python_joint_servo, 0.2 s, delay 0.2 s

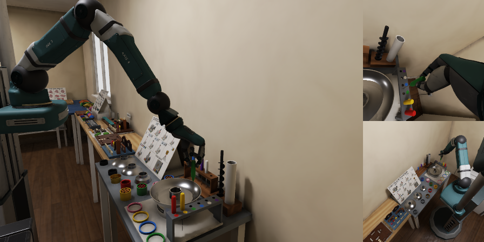R joints 32 48 99 -4 0, 587 -317 259, 1 0 -100, 84 -54 0, 3, tips 15 35 124, 16 60 125, 7 45 62. Torso joints 842. Base. Camera 325 -962 564, 31 92 -22, 95 -32 0
arm.servo_j([0.566, 0.838, 1.731, -0.077, 0.008])
arm.gripper.move(0.003)
arm.move_thumb(0.015, 0.035, 0.124)
arm.move_index(0.016, 0.060, 0.125)
arm.move_middle(0.007, 0.045, 0.062)
torso.move(0.842)
base.move(0.000, 0.000, 0.000)

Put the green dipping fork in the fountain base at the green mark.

arm.servo_j([0.598, 0.866, 1.734, -0.107, -0.001])
arm.gripper.move(0.001)
arm.move_thumb(0.016, 0.045, 0.121)
arm.move_index(0.018, 0.050, 0.122)
